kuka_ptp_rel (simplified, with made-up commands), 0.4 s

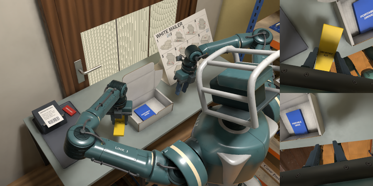R joints 119 49 -111 119 -68 72 -115, 385 -148 137, 0 20 -98, -1 -98 -20, 35. L joints 115 43 -114 110 105 -78 21, 432 179 111, 1 -1 -100, -65 -76 0, 44. Torso joints 393. Base. Camera -204 578 1059, 54 -44 -72, -62 -78 1

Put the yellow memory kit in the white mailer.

R: PTP_REL {A1 -0.04, A2 -0.05, A3 -0.02, A4 0.01, A5 -0.05, A6 -0.05, A7 0.05}
L: PTP_REL {A1 -4.42, A2 -17.09, A3 5.92, A4 -7.23, A5 1.21, A6 0.07, A7 -20.42}
L: GRIP(41.7)
